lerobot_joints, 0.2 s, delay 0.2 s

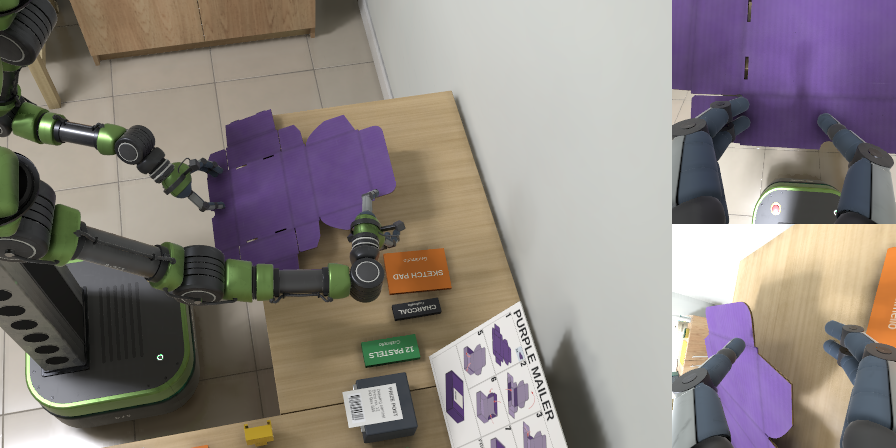R joints 8 41 46 86 -86 57, 780 -110 880, 47 64 -61, 25 -76 -60, 88, tips 0 -53 145, 12 52 147, -12 52 146. L joints -25 -33 127 26 -43 82, 405 91 780, 76 6 -65, -1 -99 -10, 76, tips 0 47 146, 12 -46 147, -12 -46 147. Torso joints 539. Base. Camera 475 -935 2434, 11 46 -88, 98 -19 2
{"right_j1.pos": 8.0, "right_j2.pos": 41.4, "right_j3.pos": 46.3, "right_j4.pos": 85.7, "right_j5.pos": -86.3, "right_j6.pos": 56.7, "right_grip.pos": 70, "right_thumb_x.pos": 0.0, "right_thumb_y.pos": -52.9, "right_thumb_z.pos": 145.4, "right_index_x.pos": 11.5, "right_index_y.pos": 52.2, "right_index_z.pos": 146.6, "right_middle_x.pos": -11.5, "right_middle_y.pos": 52.1, "right_middle_z.pos": 146.4, "left_j1.pos": -25.0, "left_j2.pos": -33.2, "left_j3.pos": 127.1, "left_j4.pos": 25.9, "left_j5.pos": -42.9, "left_j6.pos": 82.2, "left_grip.pos": 60, "left_thumb_x.pos": 0.0, "left_thumb_y.pos": 47.0, "left_thumb_z.pos": 145.5, "left_index_x.pos": 11.5, "left_index_y.pos": -45.9, "left_index_z.pos": 146.7, "left_middle_x.pos": -11.5, "left_middle_y.pos": -45.9, "left_middle_z.pos": 146.8, "t1.pos": 539.3, "forward.pos": 0.0, "left.pos": 0.0, "turn_left.pos": 0.0}

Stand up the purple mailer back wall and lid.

{"right_j1.pos": 5.9, "right_j2.pos": 43.3, "right_j3.pos": 41.8, "right_j4.pos": 86.1, "right_j5.pos": -83.8, "right_j6.pos": 54.2, "right_grip.pos": 69, "right_thumb_x.pos": 0.0, "right_thumb_y.pos": -53.5, "right_thumb_z.pos": 145.1, "right_index_x.pos": 11.5, "right_index_y.pos": 52.0, "right_index_z.pos": 146.1, "right_middle_x.pos": -11.5, "right_middle_y.pos": 51.8, "right_middle_z.pos": 146.7, "left_j1.pos": -25.0, "left_j2.pos": -33.2, "left_j3.pos": 126.9, "left_j4.pos": 25.8, "left_j5.pos": -42.8, "left_j6.pos": 82.2, "left_grip.pos": 60, "left_thumb_x.pos": 0.0, "left_thumb_y.pos": 46.9, "left_thumb_z.pos": 145.6, "left_index_x.pos": 11.5, "left_index_y.pos": -45.6, "left_index_z.pos": 147.0, "left_middle_x.pos": -11.5, "left_middle_y.pos": -45.4, "left_middle_z.pos": 147.1, "t1.pos": 539.3, "forward.pos": -0.2, "left.pos": 0.0, "turn_left.pos": 0.0}
